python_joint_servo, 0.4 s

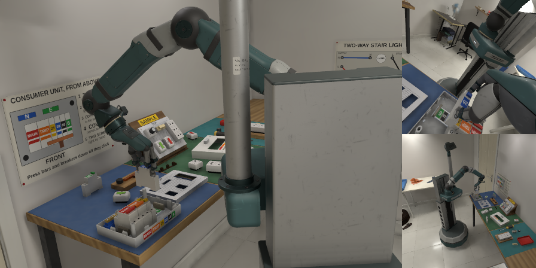R joints -70 47 80 90 -164, 242 420 166, 14 -9 -99, -54 -84 0, 24, tips 16 19 124, 14 72 125, 7 45 63. Torso joints 689. Base. Camera -765 232 586, 95 2 -31, 0 -100 -6
arm.servo_j([-1.216, 0.821, 1.405, 1.578, -2.867])
arm.gripper.move(0.024)
arm.move_thumb(0.016, 0.019, 0.124)
arm.move_index(0.014, 0.072, 0.125)
arm.move_middle(0.007, 0.045, 0.063)
torso.move(0.689)
base.move(0.000, 0.000, 0.000)

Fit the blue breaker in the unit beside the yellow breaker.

arm.servo_j([-1.211, 0.843, 1.390, 1.585, -2.906])
arm.gripper.move(0.009)
arm.move_thumb(0.018, 0.052, 0.114)
arm.move_index(0.020, 0.039, 0.113)
